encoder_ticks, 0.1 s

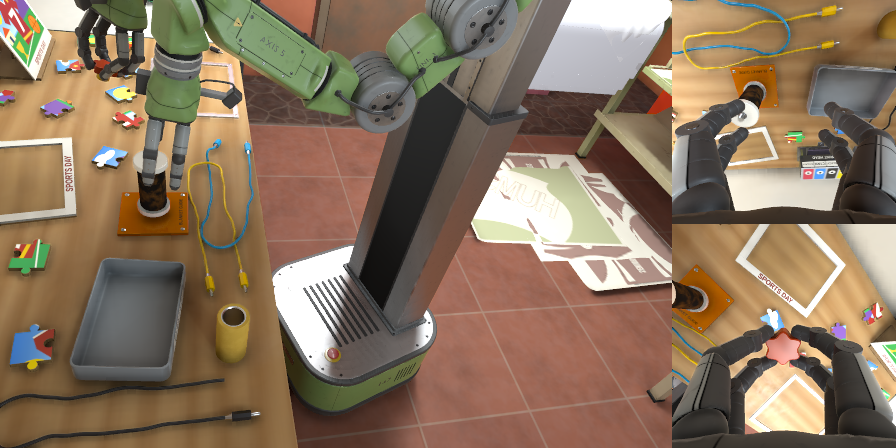R joints 1 -18 83 38 147 103 -154, 580 -209 197, 30 -1 -95, 48 -86 16, 18, tips 19 -18 145, 18 16 145, -18 14 144, -18 -15 145. L joints -15 26 1 94 64 -151 -35, 559 63 195, 12 -5 -99, 40 92 0, 88, tips 18 52 147, 18 -52 147, -18 -52 147, -18 52 147. Torso joints 815. Base. Camera 738 692 706, -47 -55 -68, -85 50 18
2062,1844,2992,2483,3725,3222,301,18,19,-18,145,18,16,145,-18,14,144,-18,-15,145,1874,2347,2059,3120,2772,330,1646,88,18,52,147,18,-52,147,-18,-52,147,-18,52,147,815,0,0,2048

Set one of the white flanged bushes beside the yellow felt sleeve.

2112,1820,2978,2522,3750,3168,342,3,18,-3,139,18,-7,134,-18,-6,135,-18,7,134,1813,2418,2041,3014,2752,342,1686,88,18,52,147,18,-52,147,-18,-52,147,-18,52,147,815,0,0,2048
